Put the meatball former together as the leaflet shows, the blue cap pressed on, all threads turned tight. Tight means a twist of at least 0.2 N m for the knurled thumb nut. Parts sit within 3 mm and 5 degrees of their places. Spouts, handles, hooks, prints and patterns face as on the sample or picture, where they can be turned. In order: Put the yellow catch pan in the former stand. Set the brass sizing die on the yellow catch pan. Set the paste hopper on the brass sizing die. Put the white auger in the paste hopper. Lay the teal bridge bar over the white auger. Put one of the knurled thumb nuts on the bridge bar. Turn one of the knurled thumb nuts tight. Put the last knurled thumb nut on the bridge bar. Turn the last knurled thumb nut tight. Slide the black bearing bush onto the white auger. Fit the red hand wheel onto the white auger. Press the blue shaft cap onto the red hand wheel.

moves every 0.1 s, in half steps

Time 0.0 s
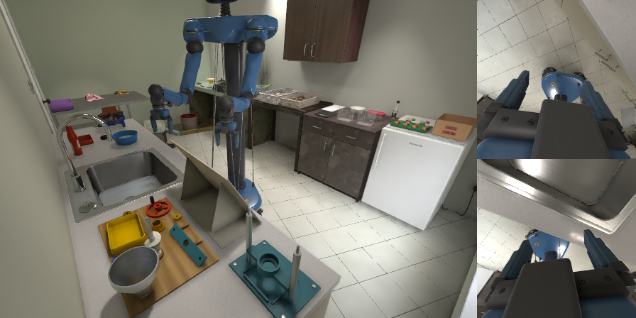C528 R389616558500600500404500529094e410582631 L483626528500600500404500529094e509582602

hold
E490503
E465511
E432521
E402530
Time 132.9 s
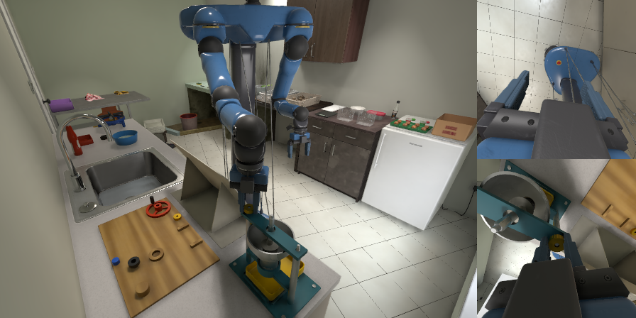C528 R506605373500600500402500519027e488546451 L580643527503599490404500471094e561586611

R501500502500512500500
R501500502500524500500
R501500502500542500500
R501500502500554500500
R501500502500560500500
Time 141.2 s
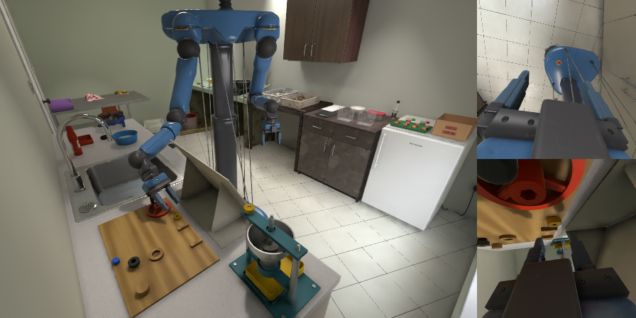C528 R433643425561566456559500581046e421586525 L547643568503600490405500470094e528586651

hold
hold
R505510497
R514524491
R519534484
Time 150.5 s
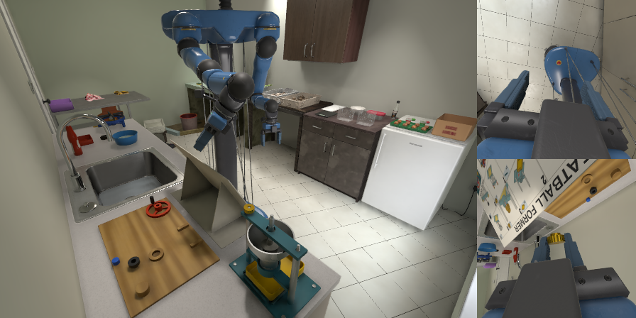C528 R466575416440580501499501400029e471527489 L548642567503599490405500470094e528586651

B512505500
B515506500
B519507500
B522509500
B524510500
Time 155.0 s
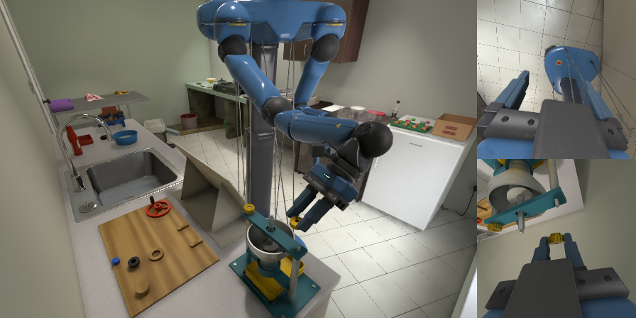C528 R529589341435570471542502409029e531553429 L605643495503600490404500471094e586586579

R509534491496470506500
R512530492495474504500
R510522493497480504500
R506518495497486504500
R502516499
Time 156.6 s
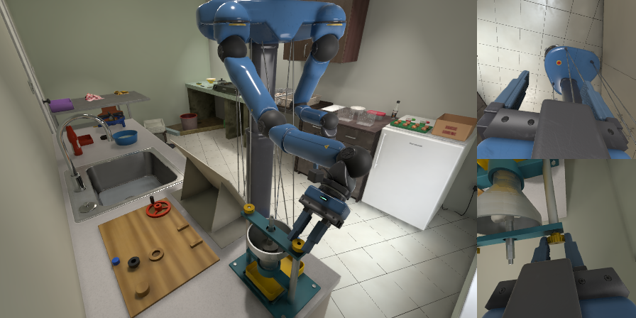C528 R531603339440566454561501421029e528565436 L605643495503599490404500471094e586586579

R498500501501500502500
hold
R498500501501500502511
hold
hold
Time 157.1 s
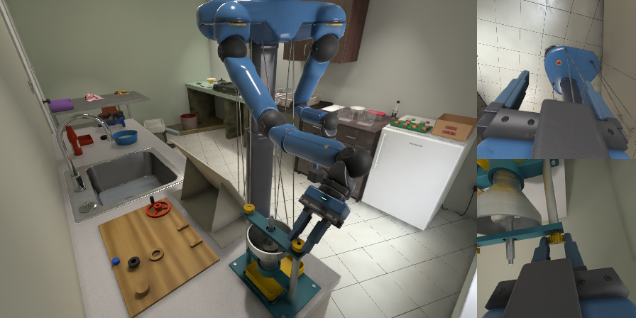C528 R531603339440566454561501421030e528565436 L605643495503600490404500471094e586586579

hold
hold
hold
R502500499503500496500
R502500499507498492500
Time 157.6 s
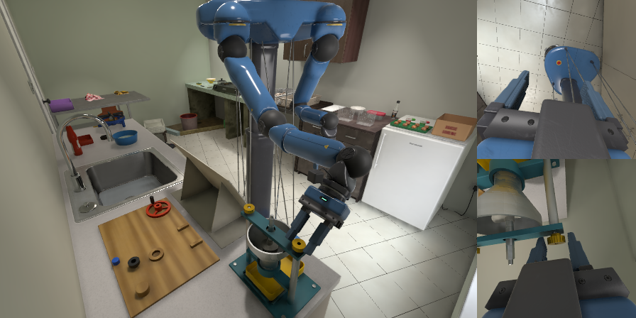C528 R531603339441568456561502421040e528564436 L605643495503599490404500471094e586586579

R500500500510494488500
R500500500512492483500
R500502500516492479500
R500502500520492477500
R503500501522490476500
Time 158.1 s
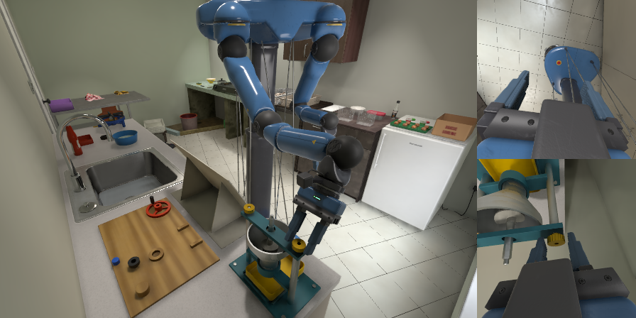C528 R531603339458583463568502426040e524564434 L605643495503599490404500471094e586586579

R503502501522490476500
R503502501522490476500
R501502502523490478500
R501502502523490478500
R501502502524492477500
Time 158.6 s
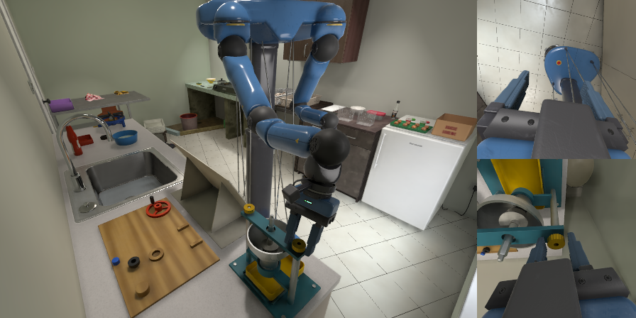C528 R532604339481596480575501434040e519559427 L605643495503599490404500471094e586586579

R501504502523492478500
R501502502522490481500
R502500504521492483500
R502498504517494485500
R501500502513496489500
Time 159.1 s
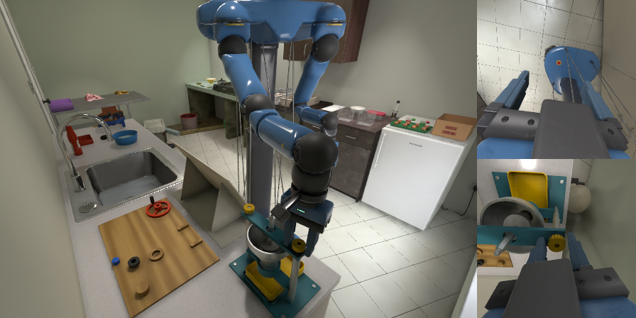C528 R532605340498600498579501439040e514547419 L605643495503599490404500471094e586586579

R500500500507498492500
R500500500503498496500
R499500503
hold
R500500500500500500494
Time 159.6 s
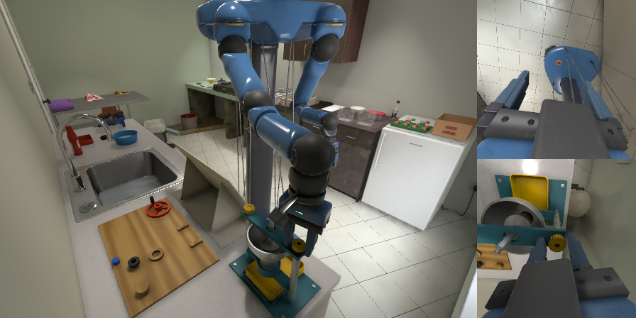C528 R532605340500600500580500440040e514544418 L605643495503600490404500471094e586586579

hold
R500498500500500500494
hold
R500500500500500500494
hold
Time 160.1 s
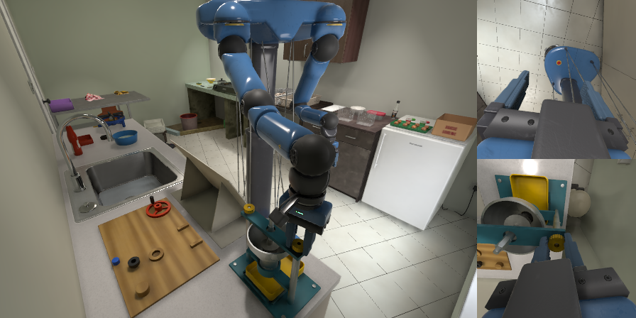C528 R532605340500600500580500440029e514543418 L605643495503599490404500471094e586586579

R501500502500500500494
hold
R500500500500508500494
R500500500500544500500
R500500500500584500500
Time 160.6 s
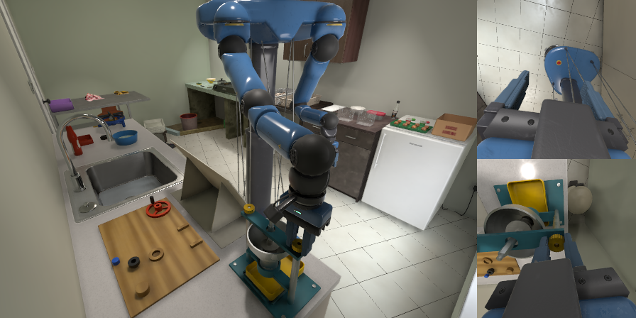C528 R532605340500600500564500423028e514543418 L605643495503599490404500471094e586586579

R500500500500602500500
R500500500500604500500
R500500500500604500500
R500500500500604500500
R500500500500604500500
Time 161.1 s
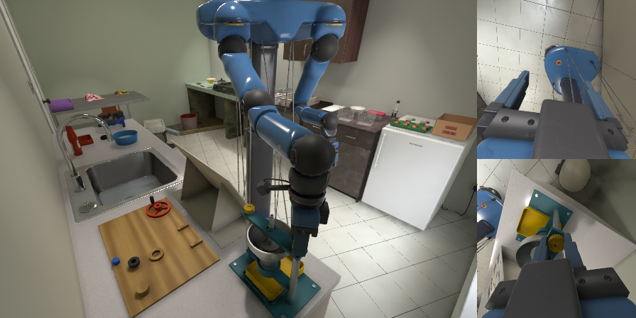C528 R532605340500600500471500404028e514543418 L605643495503599490404500471094e586586579

R500500500500604500500
R500500500500604500500
R500500500500604500500
R500500500500604500500
R500500500500606500500
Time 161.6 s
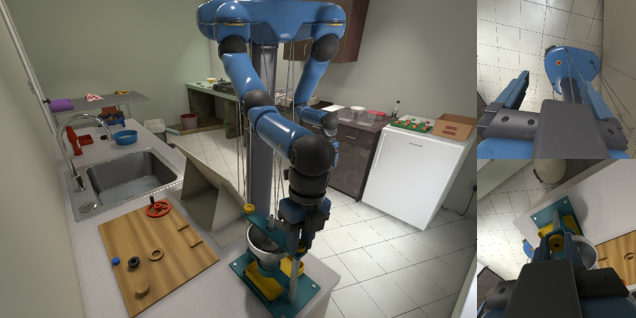C528 R532605340500600500404500473028e514544418 L605643495503599490404500471094e586586579

R500500500500606500500
R500500500500604500500
R500502500500604500500
R500502500500604500500
R500502500500604500500
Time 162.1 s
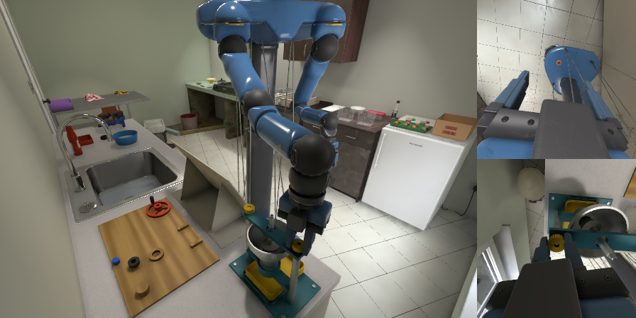C528 R532605340500600500425500566028e514544418 L605643495503599490404500471094e586586579

R500502500500604500500
R500502500500604500500
R500502500500606500500
R500502500500606500500
R500502500500604500500
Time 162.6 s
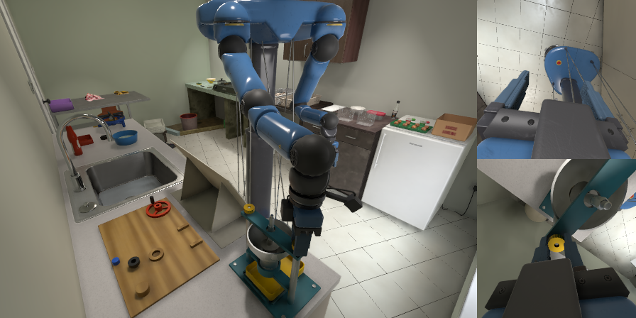C528 R532605340500600500515500599028e514543418 L605643495503599490404500471094e586586579

R500502500500604500500
R500502500500604500500
R500502500500604500500
R500502500500598500511
R500502500500560500500
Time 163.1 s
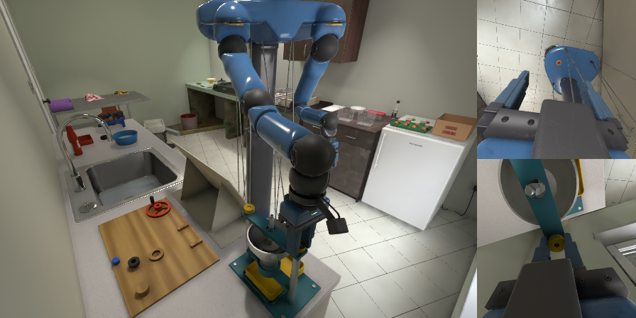C528 R532605340500600500588500547028e514543417 L605643495503599490404500471094e586586579

R500502500500520500500
hold
hold
hold
R500498500500454500500
R500498500500408500500
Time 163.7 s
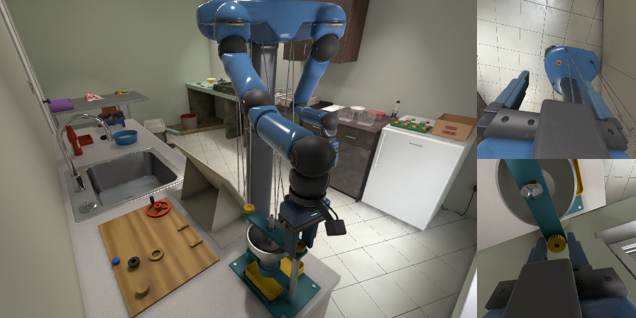C528 R532605340500600500583500556039e514543417 L605643495503600490404500471094e586586579

R500498500500392500500
R501500502500390500500
R501500502500390500500
R498498501500392500500
R498498501500392500500
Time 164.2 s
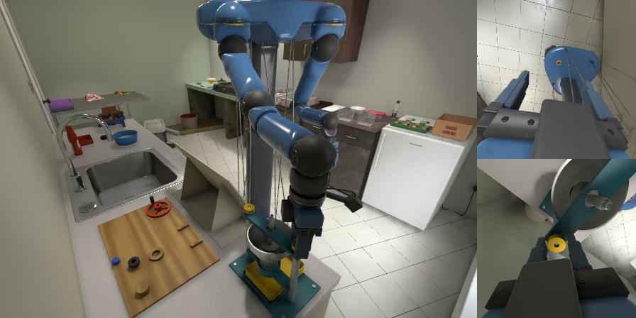C528 R532605340500600500494500600039e514544418 L605643495503600490404500471094e586586579

R500500500500390500500
R500500500502390499500
R500498500502392499500
R500498500500392500500
R501500502500390500500
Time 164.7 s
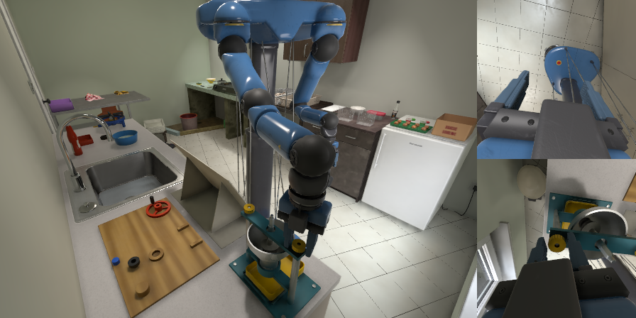C528 R532605340500600500411500545039e514543417 L605643495503600490404500471094e586586579

R501500502500390500500
R500498500500390500500
R498498501500390500500
R500498500500392500500
R500500500500392500500
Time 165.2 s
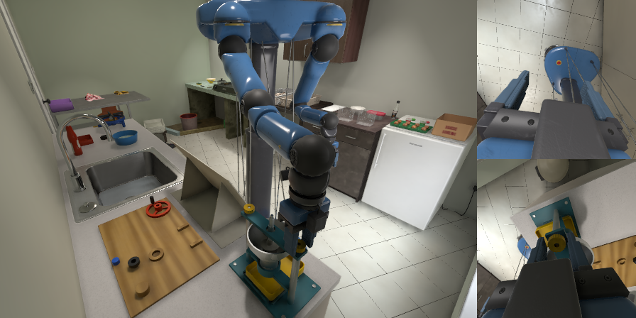C528 R532605340500600500416500445039e514543418 L605643495503599490404500471094e586586579

R500498500500390500500
R500500500500390500500
R500500500500390500500
R500498500500392500500
R498498501500392500500
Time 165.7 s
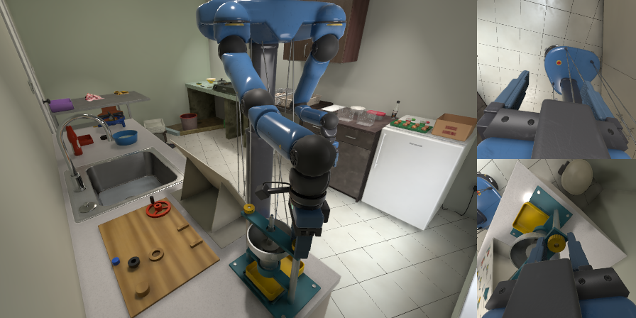C528 R532605340500600500505500400039e514543417 L605643495503599490404500471094e586586579

R500500500500390500500
R501500502500390500500
R501498502500390500500
R500500500500390500500
R500500500500392500500
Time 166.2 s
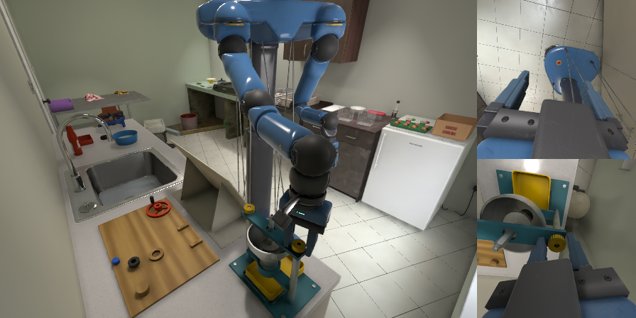C528 R532605340500600500589500455039e514543418 L605643495503600490404500471094e586586579

R500498500500400500500
R500498500500438500500
R500498500500478500500
hold
R498500501500500500494
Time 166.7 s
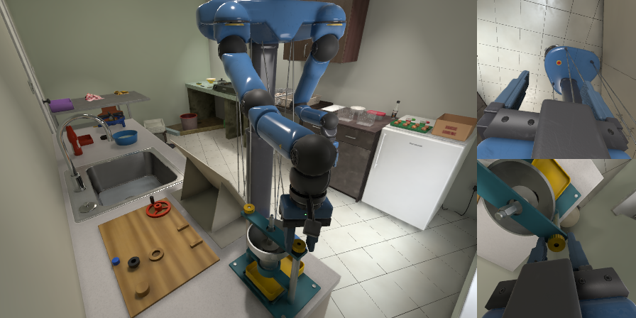C528 R532605340500600500600500502039e514543418 L605643495503600490404500471094e586586579

hold
R500500500499500498494
hold
R500500500500500500494
hold
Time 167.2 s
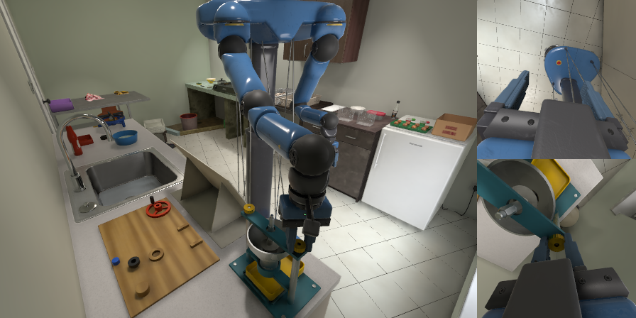C528 R532605340500600500600500502029e514544418 L605643495503599490404500471094e586586579

R500500500500502500494
hold
R500500500500508500494
R500500500500546500500
R500500500500586500500
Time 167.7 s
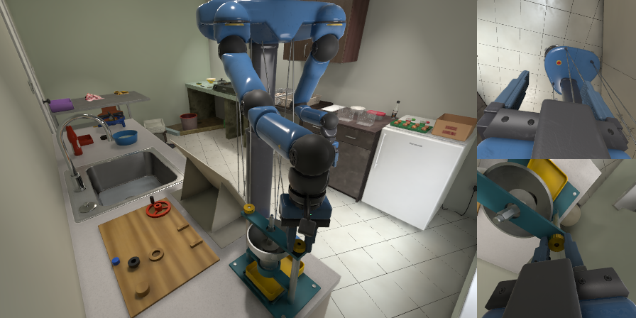C528 R532605340500600500599500486028e513544418 L605643495503599490404500471094e586586579

R500500500500604500500
R500500500500610500500
R500500500500610500500
R500500500502610499500
R500500500502610499500
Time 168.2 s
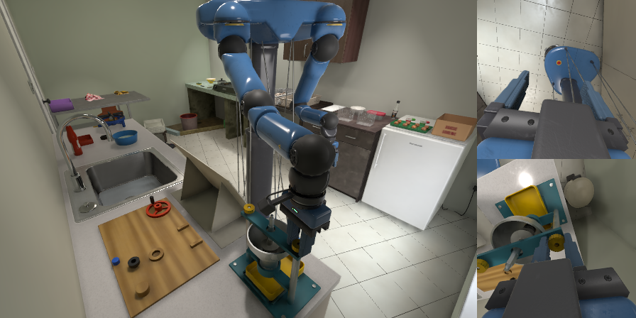C528 R532605340500600500540500408028e514544418 L605643495503599490404500471094e586586579

R500500500500608500500
R500500500500608500500
R500500500502610499500
R500500500500610500500
R500500500500610500500
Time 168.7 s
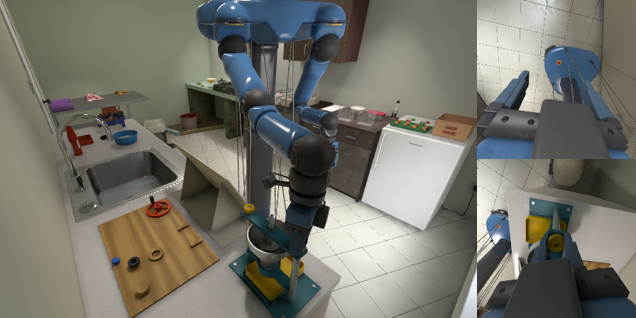C528 R532605340500600500441500419028e514544418 L605643495503599490404500471094e586586579

R500500500500610500500
R500500500500610500500
R500500500500610500500
R500500500500610500500
R500500500500608500500
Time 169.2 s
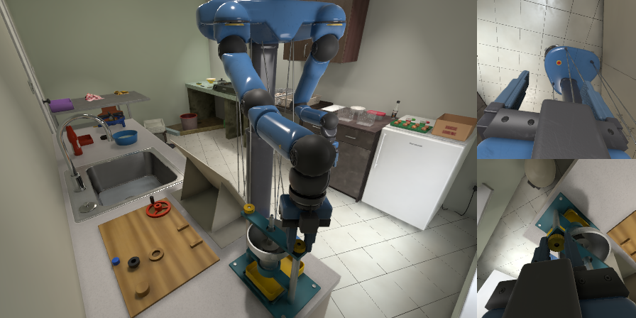C528 R532605340500600500401500511028e514543417 L605643495503599490404500471094e586586579

R500500500500608500500
R500500500500610500500
R500500500500610500500
R500500500500610500500
R500500500500610500500
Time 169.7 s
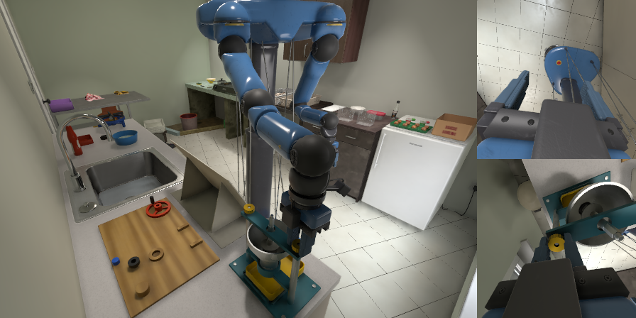C528 R532605340500600500460500591028e514543417 L605643495503599490404500471094e586586579

R500500500500608500500
R500500500500608500500
R500500500500610500500
R500500500500610500500
R500500500500610500500
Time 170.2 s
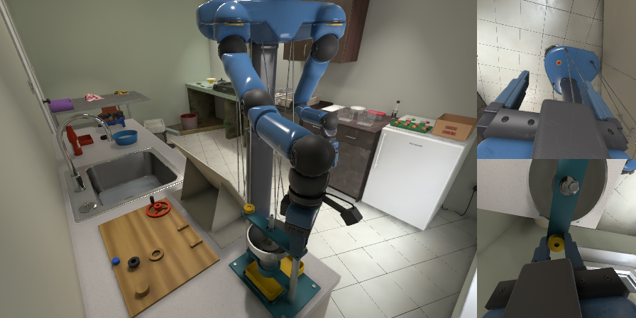C528 R532605340500600500558500581028e514543418 L605643495503599490404500471094e586586579

R500500500500602500511
R500500500500562500500
R500500500500522500500
hold
hold
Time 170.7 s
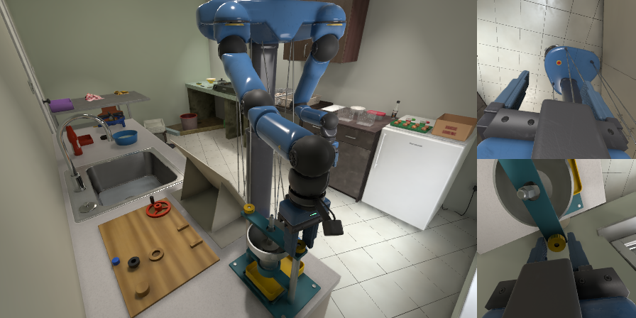C528 R532605340500600500590500544039e514544418 L605643495503600490404500471094e586586579

hold
R501500502500454500500
R501500502500406500500
R500498500500392500500
R498498501500392500500
